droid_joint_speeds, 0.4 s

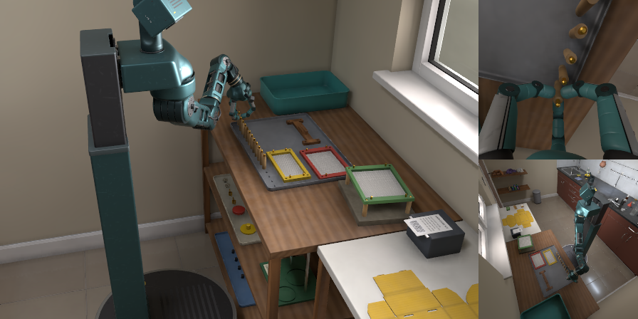R joints -63 52 70 -40 -105 -122, 394 456 45, 0 0 -100, -98 21 0, 10, tips 0 -14 137, 12 7 137, -11 6 137. Torso joints 479. Base. Camera -92 -1473 1056, 21 83 -52, 97 -24 0

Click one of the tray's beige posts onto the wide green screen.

[0.13, 0.09, 0.44, -0.07, -0.28, -0.39, 1.00, 0.000, 0.006, -0.004, -0.007, -0.005, -0.004, 0.008, -0.005, -0.004, 0.000, 0.000, 0.000, 0.000]
